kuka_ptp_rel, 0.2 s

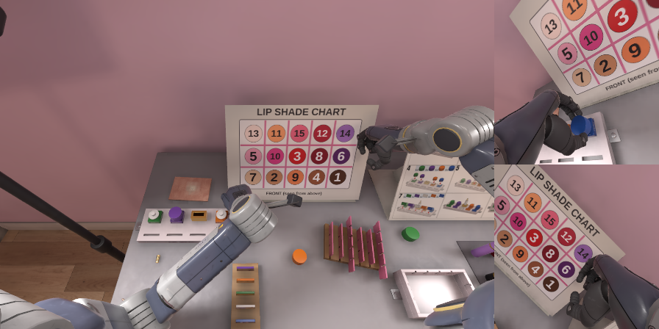R joints 79 75 -85 107 67 -63 16, 482 -311 192, 0 1 -100, 98 20 0, 9, tips 17 30 106, 18 64 108, 7 43 74, -10 40 66, -21 39 60. L joints -17 12 -35 104 -28 -99 61, 394 7 65, 0 0 -100, -96 -29 0, 30, tips 15 -24 124, 23 -69 125, 6 -69 125, -10 -43 56, -22 -42 51. Torso joints 608. Base. Head 0 53. Camera 107 -2 662, 61 0 -80, 0 -100 0

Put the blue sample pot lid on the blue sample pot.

L: PTP_REL {A1 -0.01, A2 0.05, A3 0.01, A4 0.06, A5 0.03, A6 -0.10, A7 -0.05}
L: GRIP(15.2)
